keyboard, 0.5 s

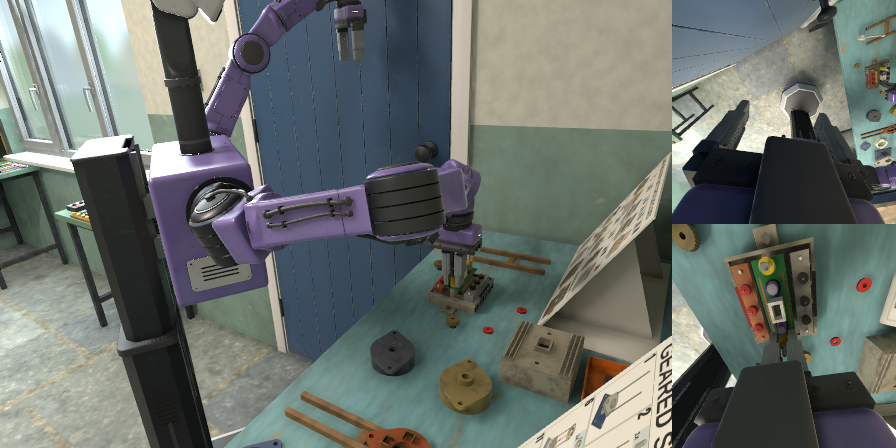R 210 479 832, 0 100 0, 82 0 -58, 13. L 39 40 1317, 0 100 0, 34 0 -94, 94. Base. Camera 543, -3 37 93, 100 8 0

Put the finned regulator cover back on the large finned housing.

R> a1 r12 z17
